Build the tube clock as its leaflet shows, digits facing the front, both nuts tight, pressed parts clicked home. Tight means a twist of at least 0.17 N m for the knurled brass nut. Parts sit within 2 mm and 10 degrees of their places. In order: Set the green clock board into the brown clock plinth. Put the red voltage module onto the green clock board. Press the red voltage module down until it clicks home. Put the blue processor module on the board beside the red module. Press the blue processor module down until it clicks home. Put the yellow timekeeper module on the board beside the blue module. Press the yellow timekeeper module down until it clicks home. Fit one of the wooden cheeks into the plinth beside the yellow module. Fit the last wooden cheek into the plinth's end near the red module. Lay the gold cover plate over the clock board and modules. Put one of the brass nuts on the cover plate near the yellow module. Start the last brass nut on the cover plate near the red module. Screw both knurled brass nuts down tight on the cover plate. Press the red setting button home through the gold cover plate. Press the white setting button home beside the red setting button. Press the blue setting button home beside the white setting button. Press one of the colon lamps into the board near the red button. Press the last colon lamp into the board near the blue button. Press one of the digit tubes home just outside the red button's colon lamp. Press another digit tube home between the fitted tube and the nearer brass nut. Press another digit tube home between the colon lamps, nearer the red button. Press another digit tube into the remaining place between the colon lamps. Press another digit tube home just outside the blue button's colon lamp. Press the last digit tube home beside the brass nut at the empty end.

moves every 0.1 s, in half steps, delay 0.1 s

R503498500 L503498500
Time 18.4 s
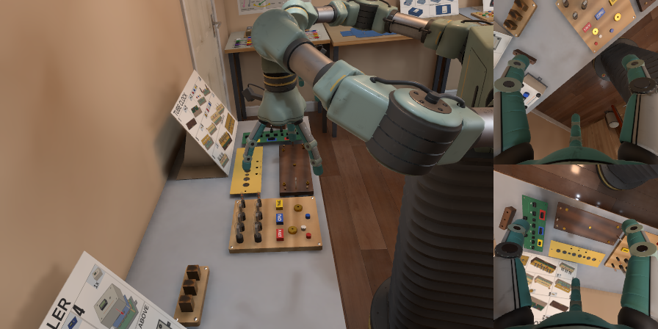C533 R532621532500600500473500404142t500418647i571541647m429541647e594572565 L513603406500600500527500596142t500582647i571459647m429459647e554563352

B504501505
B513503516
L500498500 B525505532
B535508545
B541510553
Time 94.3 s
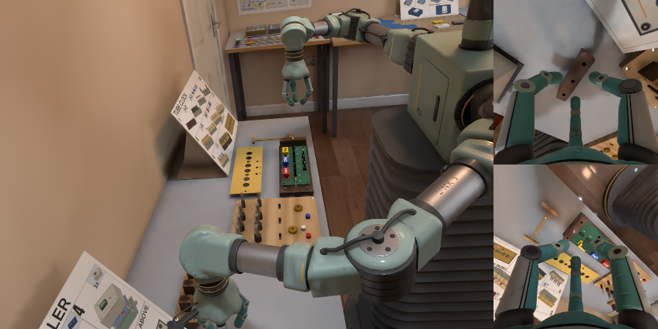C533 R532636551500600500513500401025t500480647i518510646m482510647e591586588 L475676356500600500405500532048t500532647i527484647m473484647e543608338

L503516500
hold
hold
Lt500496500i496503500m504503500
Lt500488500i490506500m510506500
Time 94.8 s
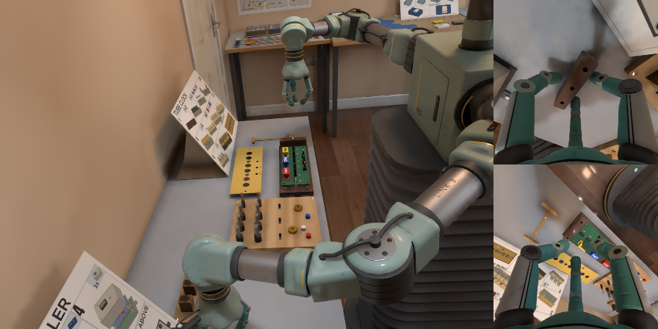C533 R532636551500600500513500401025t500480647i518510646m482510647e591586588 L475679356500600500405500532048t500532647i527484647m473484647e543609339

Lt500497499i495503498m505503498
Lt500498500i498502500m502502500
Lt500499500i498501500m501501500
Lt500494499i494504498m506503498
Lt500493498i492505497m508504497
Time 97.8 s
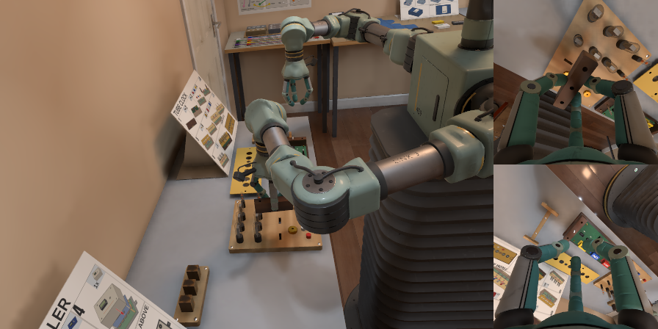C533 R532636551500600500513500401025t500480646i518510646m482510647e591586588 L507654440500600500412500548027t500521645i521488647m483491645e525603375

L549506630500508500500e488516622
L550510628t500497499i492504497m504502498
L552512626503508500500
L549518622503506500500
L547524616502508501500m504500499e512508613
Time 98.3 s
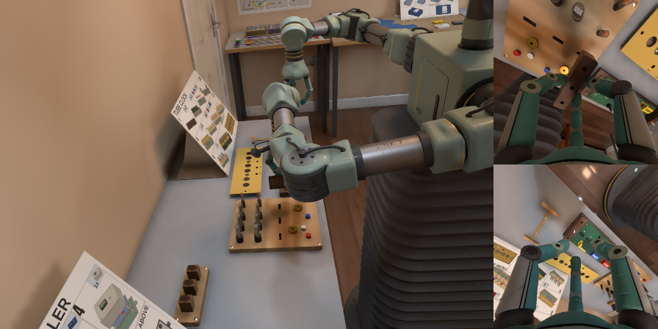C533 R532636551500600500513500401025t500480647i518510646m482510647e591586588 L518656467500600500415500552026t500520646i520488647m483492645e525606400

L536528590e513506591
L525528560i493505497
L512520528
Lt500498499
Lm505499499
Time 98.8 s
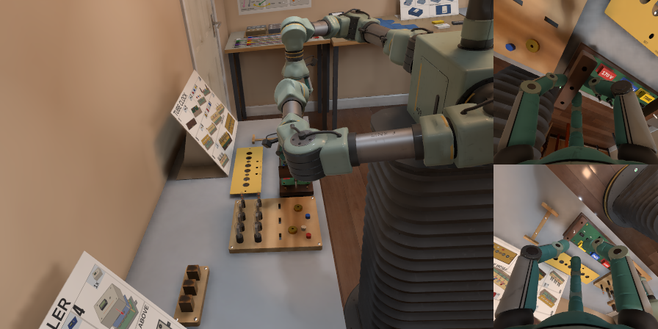C533 R532636551500600500513500401025t500480647i518510646m482510647e591586588 L523662482500600500416500555026t500520646i521488647m483492645e527607412

L504498498
hold
hold
L503498500496502499500
L503498500493502500500
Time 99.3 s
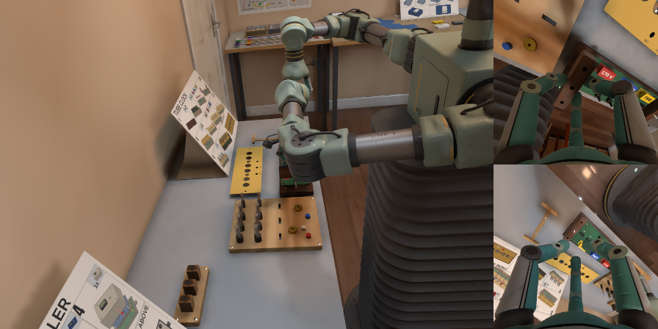C533 R532636551500600500513500401025t500480647i518510646m482510647e591586588 L524662483500600500416500555026t500520646i521488647m483492645e527607412

L503498500
L503498500
L501502498
L502506497
L502510497
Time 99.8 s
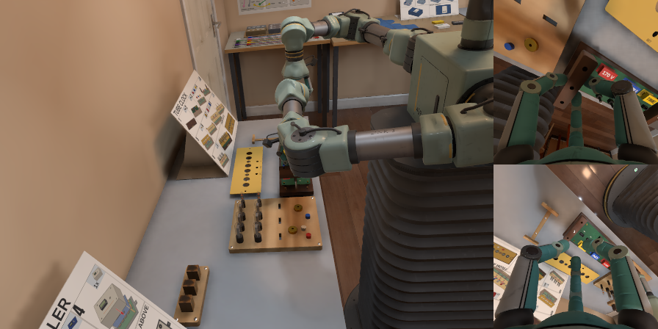C533 R532636551500600500513500401025t500480647i518510646m482510647e591586588 L524662483500600497417502555026t500520646i521488647m483492645e527607414

L502512497
L503520500
L503528500
L504536498
L502538497
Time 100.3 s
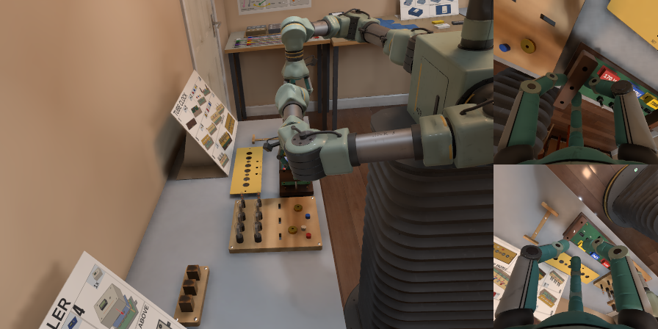C533 R532636551500600500513500401025t500480647i518510646m482510647e591586588 L524667483500600497417502555026t500520646i521488647m483492645e528610414

L502534497
L501530498
L501524498e504506505
L501518498m505498498e501498506
L502510497
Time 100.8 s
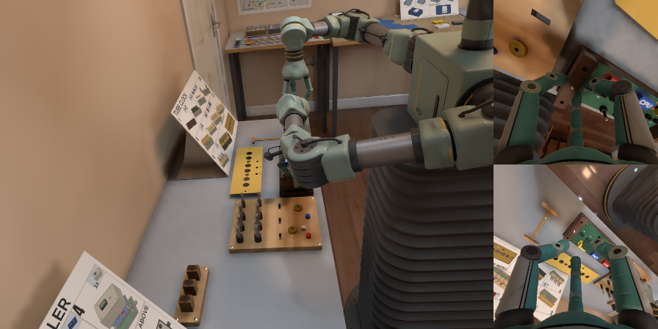C533 R532636551500600500513500401025t500480647i518510646m482510647e591586588 L524674483500600497417502555026t500520646i521489647m483492645e529613414

L504504498i492504497m503501498
Lm503501499
hold
hold
L501500498t500499499i493503497m502499499
Lt500502500i497501498m498497500
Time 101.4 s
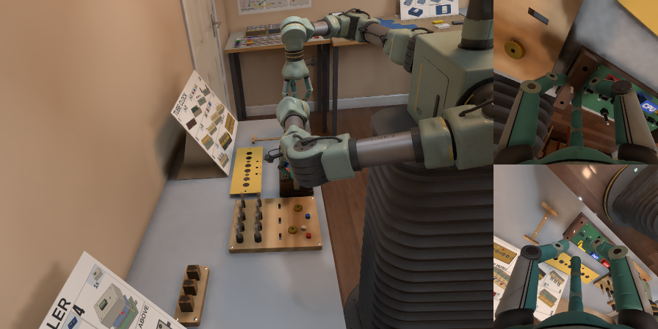C533 R532636551500600500513500401025t500480647i518510646m482510647e591586588 L524675483500600497417502555026t500521645i521489646m483492645e529613414

Lt500506501i502498500m494494502
Lt500507501i503498500m493494502
Lt500506502i503498501m494495502
Lt500503501
L504492498t500501500i501499500m499499500
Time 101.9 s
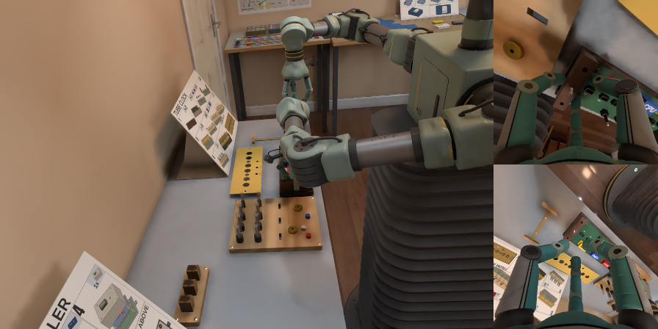C533 R532636551500600500513500401025t500480647i518510646m482510647e591586588 L524675483500600497417502555040t500528647i524486647m476486647e529613414

L502482497
L502468497
L501454498
L503444500
L504438498
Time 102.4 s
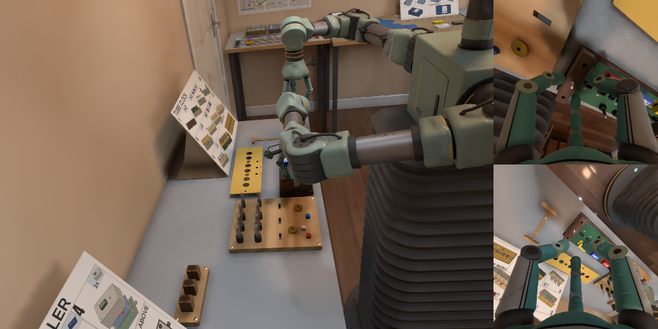C533 R532636551500600500513500401025t500480647i518510646m482510647e591586588 L524668483500600497417502555040t500528646i524486646m476486646e528609414

L502446497
L502466497
hold
hold
hold
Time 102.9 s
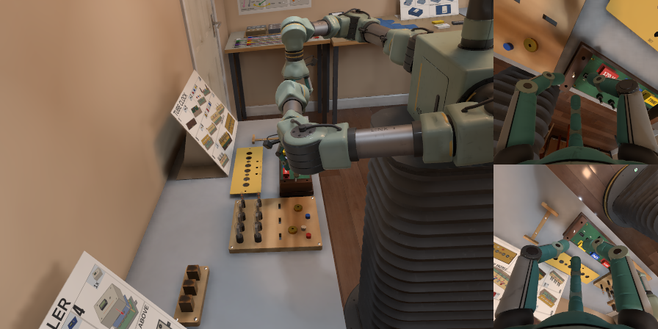C533 R532636551500600500513500401025t500480647i518510646m482510647e591586588 L524663483500600497417502555040t500528646i524486646m476486646e527604414

hold
B500495500
B500487500
B500478500
B500469500
B500460500
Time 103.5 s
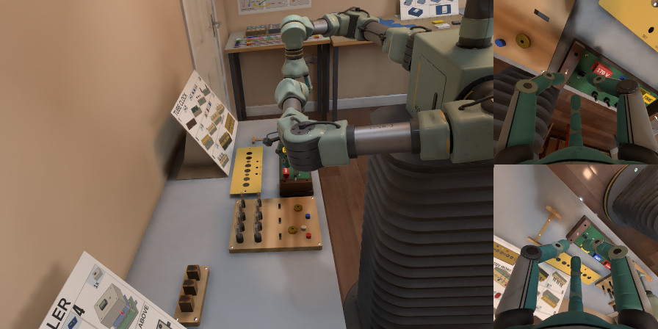C533 R532636558500600501513501401025t500480646i518510646m482510647e592586595 L524663490500600497417502555040t500528646i524486646m476486646e527604422

B500452500
B500447499
L503496500 B500443499
B500440500
L502496497 B500438500
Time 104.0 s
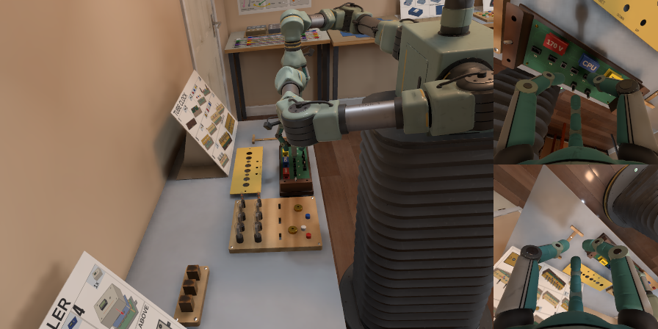C533 R534636586500600500513500401025t500480646i518510646m482510647e593586623 L525663518500600497417502555040t500528646i524486646m476486646e528604449

B500438500
B501440499
B501443500
B500448500
B500454500
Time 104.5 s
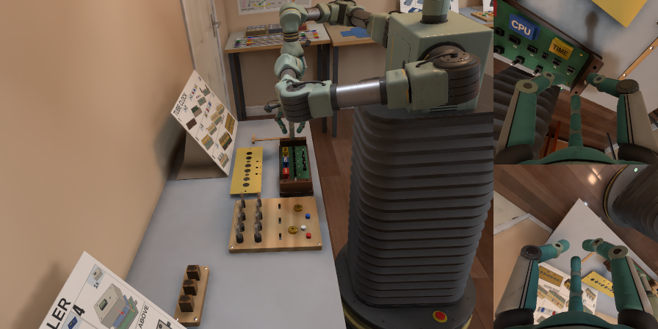C533 R535636616500600500513500401025t500480646i518510646m482510647e594586652 L526663548500600497417502555040t500528646i524486646m476486646e529604479

B500461499
B500469499
B500478500
B500487500
hold
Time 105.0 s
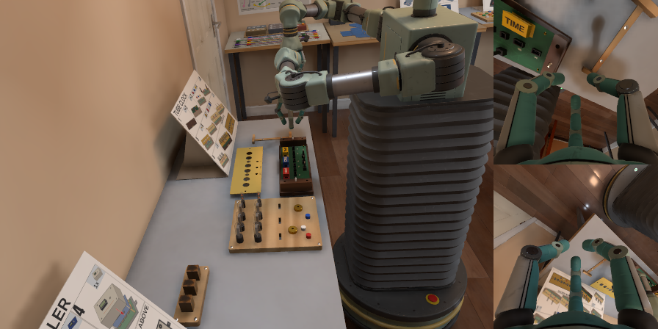C533 R536636631500600500513500401025t500480646i518510646m482510647e594586667 L527663563500600497417502555040t500528646i524486646m476486646e529604493

hold
hold
hold
hold
hold
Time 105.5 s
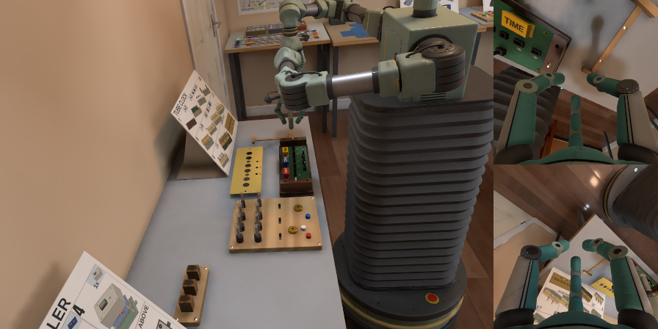C533 R536636630500600500513500401025t500480646i518510646m482510647e595586667 L527663562500600497417502555040t500528646i524486646m476486646e530604494

hold
hold
hold
R502496497 Lt500502501i502499501m498499501
Lt500514504i512493504m488493504
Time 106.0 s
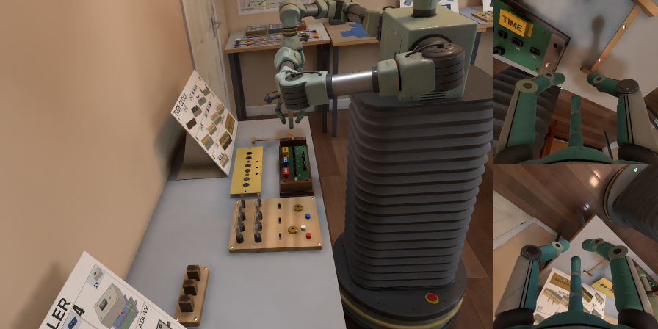C533 R536636630500600500513500401025t500480646i518510646m482510647e595586667 L527663562500600497417502555041t500529647i525486647m476486647e530604494

Lt500530505i528484505m471484505
Lt500544500i539478500m461478500
Lt500539496i534480496m466480496
Lt500524495i521488495
hold
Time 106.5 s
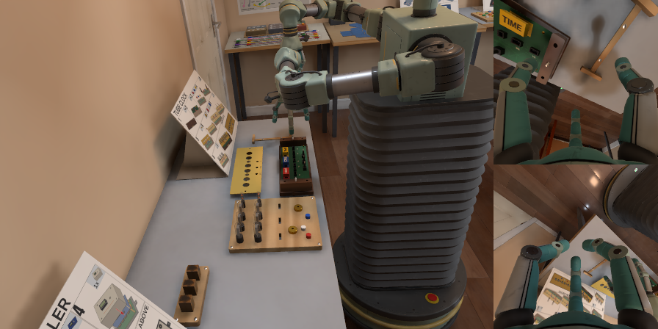C533 R536636631500600500513500401025t500480646i518510646m482510647e595586667 L527663563500600497417502555142t500580648i568461648m432461648e530604494

hold
Lt500500499
L499498494t500498500i498501500m502501500
L492498487500496500500t500497500
L485500479500494500500t500495500i497502499m503502499
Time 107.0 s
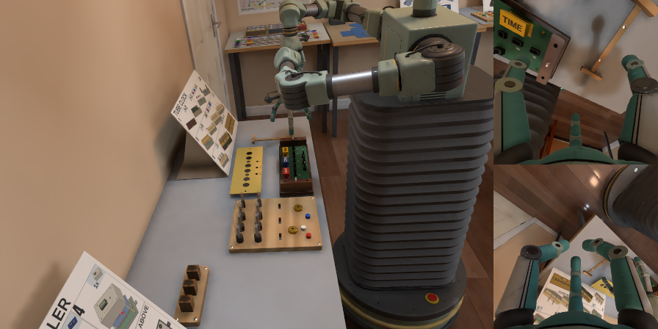C533 R536636631500600500513500401025t500480646i518510646m482510647e595586667 L526663562500600497416502555142t500580647i568460647m432460647e530604493

L479500475500492500500i498501499
L477500474502492501500t500496501i496503501m504503501
L477500474502490501500t500499500i498501500m501501500
L478500472502490501500t500497500i496502500m504502500
L478502472500490500500t500497499
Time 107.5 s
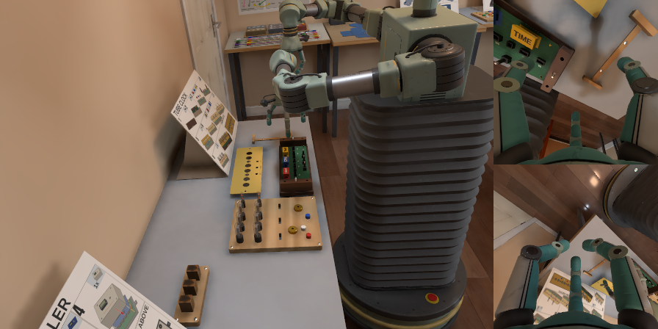C533 R536636631500600500513500401025t500480646i518510646m482510647e595586667 L522663557500600497413501550133t500575647i564463647m436463647e529605488

L478502472500492500500t500497500i497502500m503502500
L477502474500492500500t500497500i496502500m503502500
L476500472500492500500t500492500m503502500
L477500474502492501500t500497500i497502500m503502500
L478500472502492501500t500492500i496502500m503502500
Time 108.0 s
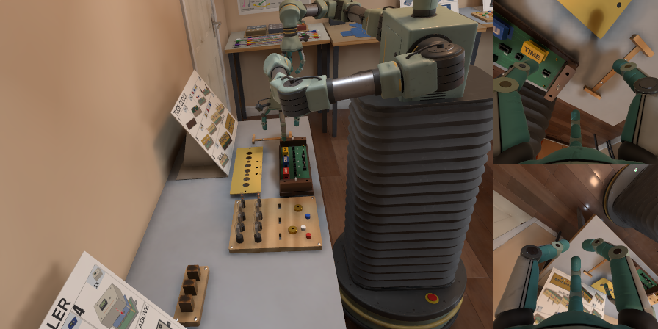C533 R536636631500600500513500401025t500480646i518510646m482510647e595586667 L516664552500600497410501544120t500567647i559466647m441466647e528605484

L478500472502492501500t500499500i496502500m503502500
L478500472500490500500t500492500i496502500m508505500
L477500474500490500500i496502500m503502500
L477500474500490500500t500492500i496502500m503502500
L477500474502492501500i496503500m504502500
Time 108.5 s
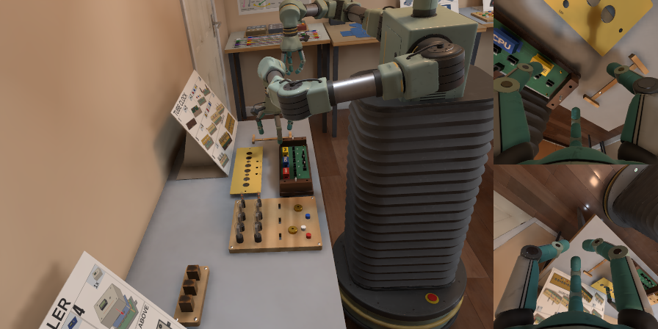C533 R536636631500600500513500401025t500480646i518510646m482510647e595586667 L511665546500600498407501538103t500557647i552469647m447470647e527605479

L477502474502492501500t500494500i496503500m508504500
L478502472502492501500i496503500m504502500
L478502472500492500500t500494500i496502500m504502500
L478500472500492500500i496502500m504502500
L477500474500490500500t500495500i496502500
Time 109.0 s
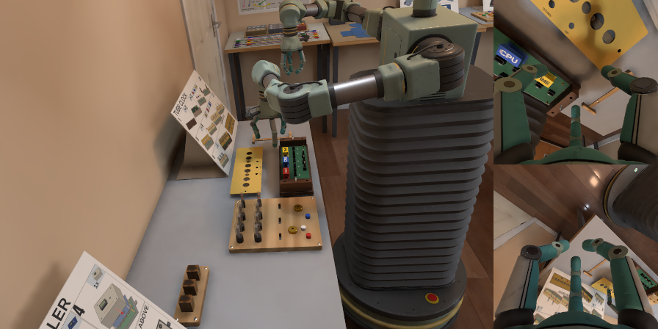C533 R536636631500600500513500401025t500480646i518510646m482510647e595586667 L506666542500600498406501533089t500550647i547473647m454473647e527605475

L476500472500490500500i496502500m504502500
L477500474500490500500t500496500i491505499m504502500
L478500472500492500500t500496499i496503500m504503500
L478500472502492501500t500495497i496503500m504503500
L478500472502492501500t500495496i496503498m504503499
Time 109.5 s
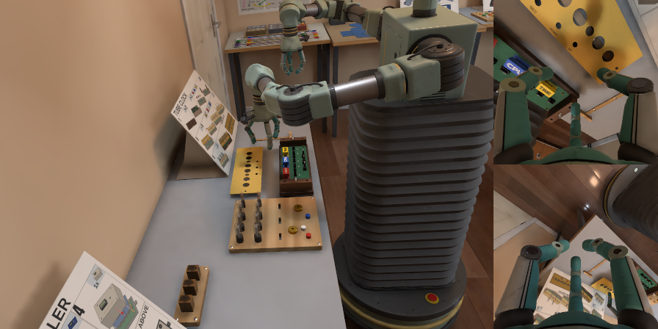C533 R536636631500600500513500401025t500480646i518510646m482510647e595586667 L501666536500600498404501527075t500543646i540477646m459477647e527605472

L477502474502492501500t500495494i496502497m504502497
L477502474500492500500t500496494i495503494m505502495
L477502474500490500500t500495494i496502494m505502494
L478500472500490500500t500496496i496502494m504502494
L478500472502490501500i496502494m504503494
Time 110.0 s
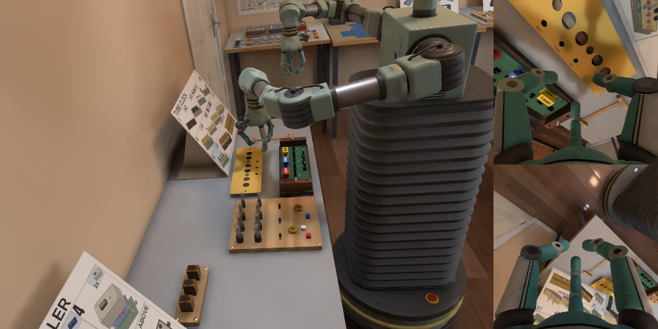C533 R536636631500600500513500401025t500480646i518510646m482510647e595586667 L496667531500600499402501520058t500535637i532481639m467481640e527606469

L478500472502492501500i496502494m504503494
L478500472502492501500t500494497i496502496m504503495
L477500474500492500500t500497498i496502498m504502497
L476500472500492500500t500493497i496503499m504502498
L477502474500492500500
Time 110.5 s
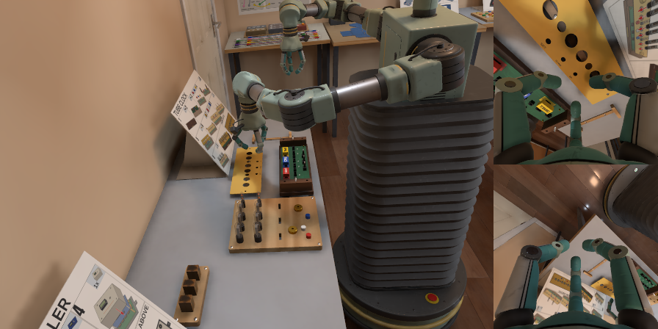C533 R536636631500600500513500401025t500480646i518510646m482510647e595586667 L490668526500600500401500514044t500529634i526485633m474485633e527606466

L478502472500492500500t500493499i495503499m505503499
L478504472502490501500i495502500e500512500
L478504472502490501500t500495500i495502500m504502500
L477508474502490501500i496502500m504502500
L479512475500492500500i496503500m504502500
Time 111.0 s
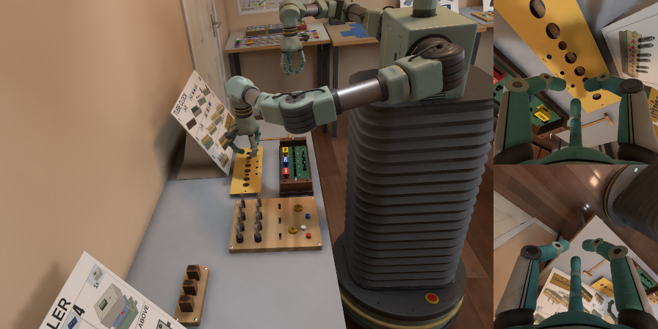C533 R536636631500600500513500401025t500480646i518510646m482510647e595586667 L485669521500600500400500508029t500521633i520488633m479488632e528607464

L482518477500494500500t500498500i496503500m504502500
L489518485500496500500t500497500i496502500m504502500
L495512489t500500499i498501499m502501499
L499504494t500498498i495502497m504503497
Lt500501500i499500500m500501500
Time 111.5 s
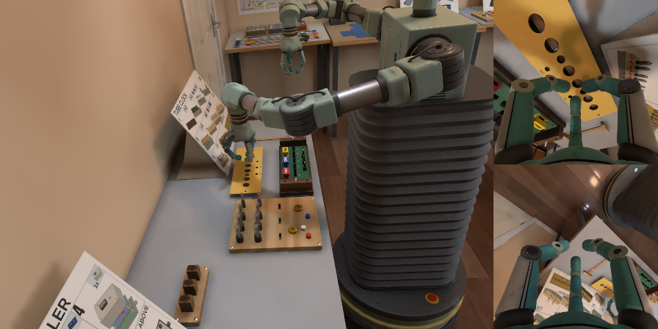C533 R536636631500600500513500401025t500480646i518510646m482510647e595586667 L482672518500600500400500505020t500519632i515491632m484491631e528609464

Lt500498500i498502499m502502499
Lt500498499i497502499m503501499
L503498500499500502500t500500501i500500501m500499501
L503506500500500510500t500500501i502499502m499499502
L503514500500500517500i503498502
L501530498501500518500
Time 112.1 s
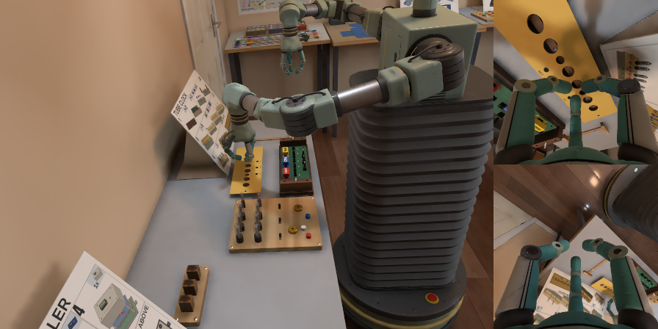C533 R536636631500600500513500401025t500480646i518510646m482510647e595586667 L482674518496600500400496505018t500518632i514492632m485491632e528610463

L501540498
L501542498
L501534498
L503526500
L504520498
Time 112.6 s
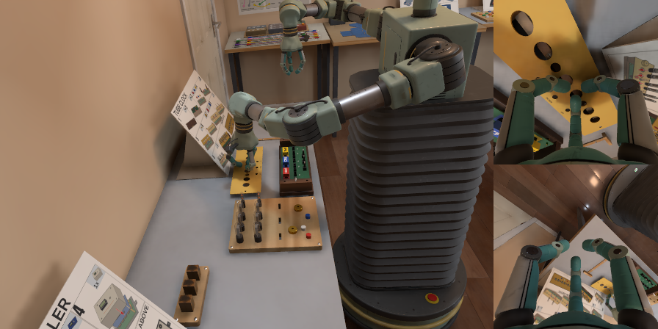C533 R536636631500600500513500401025t500480646i518510646m482510647e595586667 L482681518491600500400491505019t500517632i515491633m485491633e530615462

L504512498
hold
hold
Lt500495501i496503500m504503500
hold
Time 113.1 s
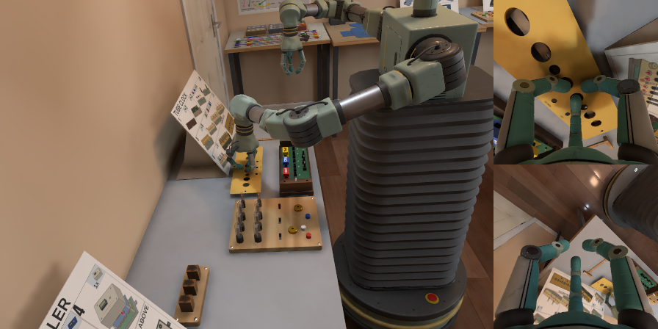C533 R536636631500600500513500401025t500480646i518510646m482510647e595586667 L482683518491600500401491505017t500516632i514492633m486492633e530616462

Li496503500m504502500
Lt500501500i499501499m501500499
Lt500499499i496502497m504502497
Lt500497499i494503496m506503496
Lt500497499
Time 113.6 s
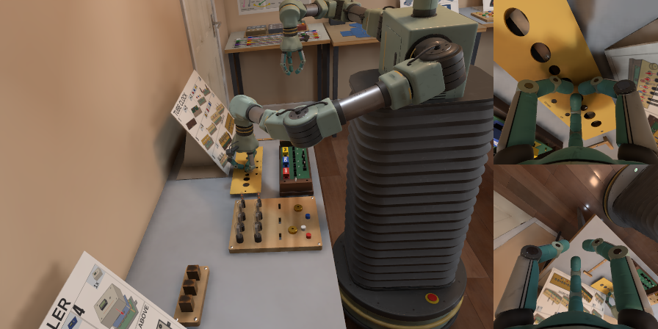C533 R536636631500600500513500401025t500480646i518510646m482510647e595586667 L482683518491600500401491505008t500511630i511495632m489494632e530616462

hold
Lm505502497
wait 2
L501486498
L501474498
L503466500
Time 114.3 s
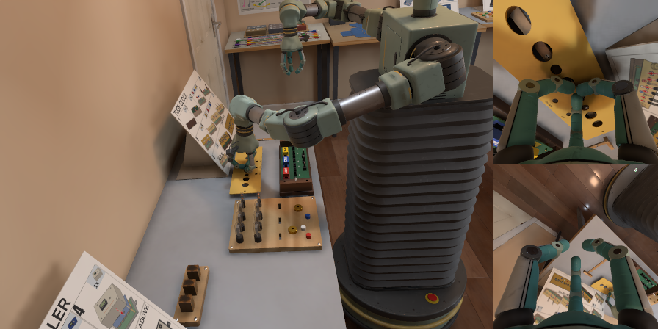C533 R536636631500600500513500401025t500480646i518510646m482510647e595586667 L482683518491600500400491505006t500510630i511496632m489496632e530616462

L507466497t500501501i496500498m504500498
L524458495
L544450495
L570442492500500497500
L591440490
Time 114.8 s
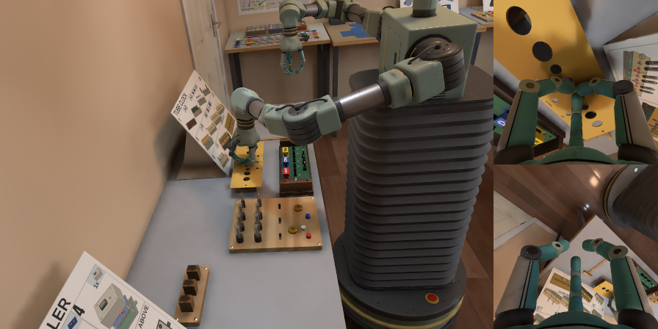C533 R536636631500600500513500401025t500480646i518510646m482510647e595586667 L486675518491600500401491505006t500510630i510496632m489496632e529611457

L603444488
L603454488501500496500e508492459
L583474491
L556494494
L530504497
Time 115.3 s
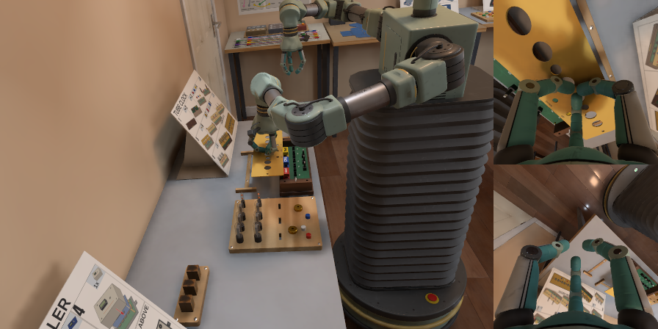C533 R536636631500600500513500401025t500480646i518510646m482510647e595586667 L505666516493600501400493505007t500510630i510495632m489495632e531609448

hold
L506500499498502499500
hold
hold
hold
